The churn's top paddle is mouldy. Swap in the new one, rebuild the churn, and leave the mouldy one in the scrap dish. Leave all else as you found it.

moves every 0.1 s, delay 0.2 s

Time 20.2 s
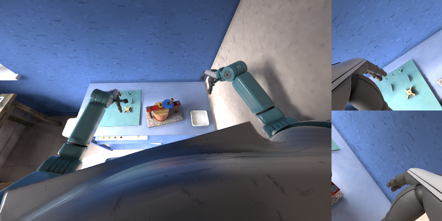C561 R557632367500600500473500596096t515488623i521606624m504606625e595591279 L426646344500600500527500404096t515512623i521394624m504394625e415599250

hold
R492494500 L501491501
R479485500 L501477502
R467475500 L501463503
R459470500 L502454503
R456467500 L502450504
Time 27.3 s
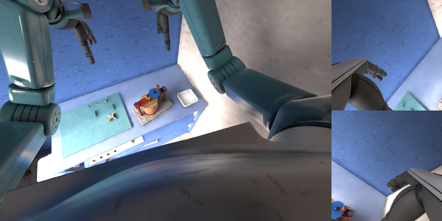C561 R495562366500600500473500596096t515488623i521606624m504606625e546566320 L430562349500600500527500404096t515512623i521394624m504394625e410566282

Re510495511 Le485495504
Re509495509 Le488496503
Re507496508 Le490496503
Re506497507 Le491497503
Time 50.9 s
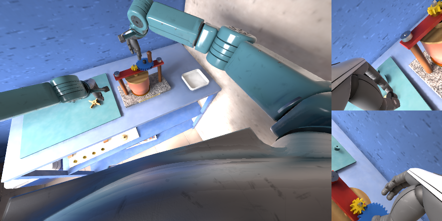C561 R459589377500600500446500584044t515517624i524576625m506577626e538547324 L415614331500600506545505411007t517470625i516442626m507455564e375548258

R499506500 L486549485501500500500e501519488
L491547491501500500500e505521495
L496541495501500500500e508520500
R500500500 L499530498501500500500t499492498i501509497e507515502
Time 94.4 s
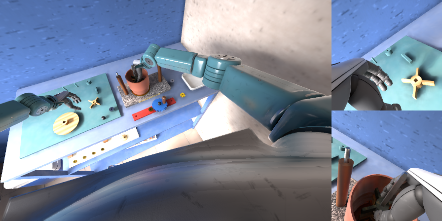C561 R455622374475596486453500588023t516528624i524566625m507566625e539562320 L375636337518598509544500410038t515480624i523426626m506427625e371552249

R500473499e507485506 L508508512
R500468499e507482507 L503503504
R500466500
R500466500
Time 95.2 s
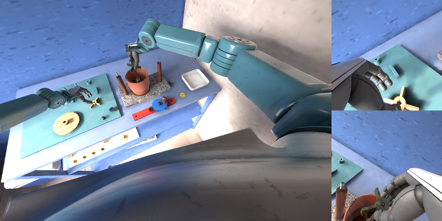C561 R455599374475596487453500588023t515527624i524565625m507566625e544552324 L383640348525596513544500410038t515480624i523427626m506427625e377557258

R519483510
R524494513
R518500509
hold
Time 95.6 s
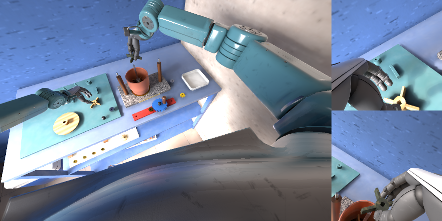C561 R460588376474596487453500588023t516527624i524565625m507566625e547547326 L383640348525596513544500410038t515480624i523427626m506427625e377557258

R500500500
hold
hold
hold
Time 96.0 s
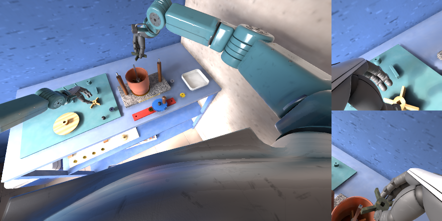C561 R464588379474596486453500588023t516527624i524565625m507566625e551547326 L383640348525596513544500410038t515480624i523427626m506427625e377557258

R500500501
hold
hold
R500500500
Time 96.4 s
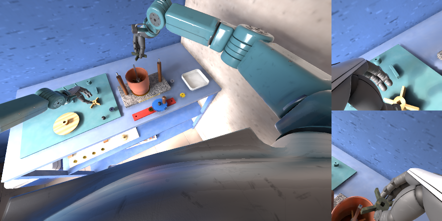C561 R464588379475596486453500588023t515527624i524565625m507566625e550547326 L383640348525596513544500410038t515480624i523427626m506427625e377557258

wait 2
R515507496500502500500e519501500 L504508497500500499500
R531514492500504500500 L508516495t500498500i500503500m500502500
R544520490500506500500 L507518496t500496500i500505500m500505500
R548522489500506501500 L503515499i500505500
R549523488499506501500 L500509500500499500500t500497500i500505500m500505500
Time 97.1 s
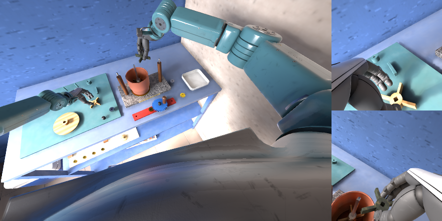C561 R471591377474596487456500590023t516527624i524565625m507566625e558548326 L385643347526596512544500410037t515480624i523428626m506427625e378559257

R550523487499506500500 Lt500497500i500506500m500505500
R550523488499507500500e544506482 Lt500497500i500506500m500505500
R550524491500507500500e541503481 Lt500501500i500501500m501500500
R550526497500506500500t500513497i500495499 Lt500495499i500502499m500501499
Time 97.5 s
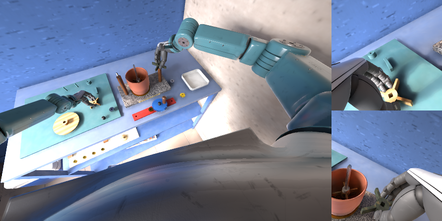C561 R491600372472596490464500593023t516527624i524565625m507566625e579554320 L385647346526596513545500411028t515476624i524434626m506433625e380562258

R549527502499506500500 Lt501489498i500503498m500503498
R547528508499506500500 Lt501486497i499505498m500505498
R546529515499506500500 L500499500t501488497m500505498
R543529522500506500500 L500493500t501488497i499506498m499506498
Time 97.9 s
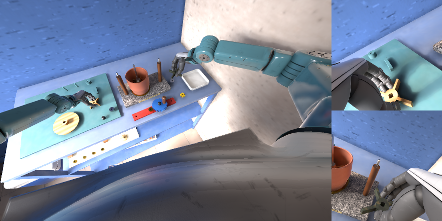C561 R513611370471595492474500597023t515527624i524566625m507566625e594555311 L385647346526596513545500411026t515475624i524436625m506434625e379562258

R540528528500507500500 L500484500i500507499m499507498
R537528531500507500500 L501474501
R535529533500507500500e488506506 L503466501
R533530533500506500500 L506457502
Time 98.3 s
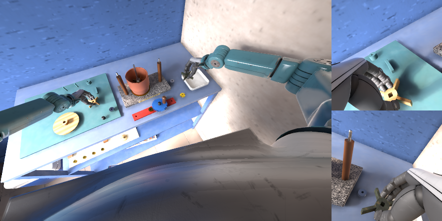C561 R531623379470595495483500599023t515528624i524566625m507566626e599557307 L385644346526596513545500411024t516474624i523436625m506435625e378560257

R530531532501506500500 L509452503e489475494
R522535523501505500500 L514451505e492476498
R513535514501504500500 L519453507500499500500e496480503
R506530506500502500500 L526457510e500483507
